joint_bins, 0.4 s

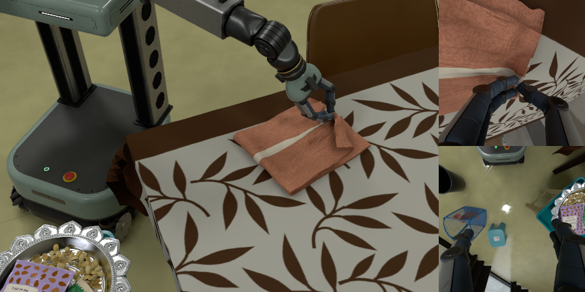R joints -21 104 260 0 -104 -69, 665 72 993, 0 0 -100, 0 100 0, 126, tips 0 -75 146, 12 74 147, -12 74 147. L joints 75 85 202 -20 -59 -96, 171 891 809, -17 50 -85, -85 36 39, 0, tips 0 16 144, 12 3 144, -12 3 144. Torso joints 567. Camera 1093 1054 1673, -62 -30 -72, -39 92 -4

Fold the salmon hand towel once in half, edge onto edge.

128 128 128 128 128 128 255 128 128 128 128 128 128 128 128 128 130 130 166 137 86 107 0 128 128 128 128 128 128 128 128 128 128
